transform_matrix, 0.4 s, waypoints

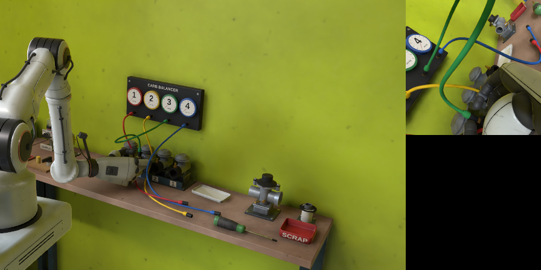R 737 -62 96, 99 -11 -2, -11 -99 -11, 12, tips 25 43 155, 25 90 157, 9 62 105, -14 57 94, -30 55 87. Base. Camera -766 -673 724, 92 23 -32, 27 -96 7
matrix: 0.007 -0.113 0.994 0.737 -0.109 -0.988 -0.112 -0.062 0.994 -0.108 -0.019 0.096; gripper: 0.012; thumb: 0.025 0.043 0.155; index: 0.025 0.090 0.157; middle: 0.009 0.062 0.105; ring: -0.014 0.057 0.094; little: -0.030 0.055 0.087
base: 0.000 0.000 0.000

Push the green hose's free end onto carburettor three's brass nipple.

matrix: 0.019 -0.084 0.996 0.702 -0.093 -0.992 -0.082 -0.057 0.995 -0.092 -0.027 0.107; gripper: 0.011; thumb: 0.025 0.043 0.154; index: 0.025 0.089 0.156; middle: 0.008 0.062 0.106; ring: -0.014 0.057 0.093; little: -0.030 0.055 0.085
